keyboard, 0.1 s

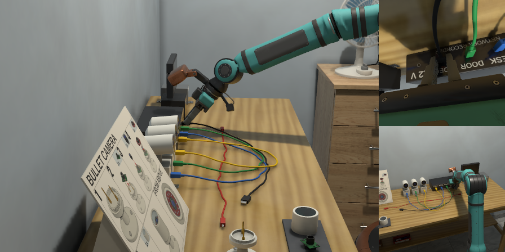R -2 570 1820, -61 79 4, -6 0 -100, 19. Base. Camera 617, 0 31 95, 100 -1 0

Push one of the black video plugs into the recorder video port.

> d1 s1 z11
